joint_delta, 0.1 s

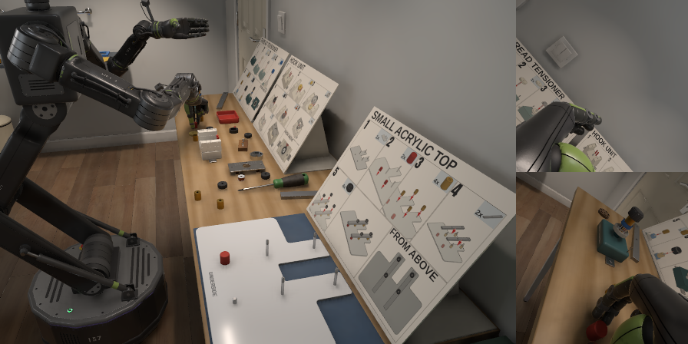R joints 60 17 -80 91 59 -50 3, 445 99 19, 2 6 -100, 34 94 7, 26, tips 15 26 124, 24 67 125, 7 67 125, -10 41 66, -21 39 60. L joints 12 44 3 135 -136 39 -76, 473 187 367, 44 -90 7, -90 -44 -4, 96, tips 15 12 123, 21 -106 124, 4 -106 125, -13 -107 122, -28 -104 102. Torso joints 407. Base. Camera 347 -1309 544, 21 86 -47, 97 -24 0

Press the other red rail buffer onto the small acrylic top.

R500500500500500500500474t500509500i500490500m500490500r500500499l500500500 B500500500
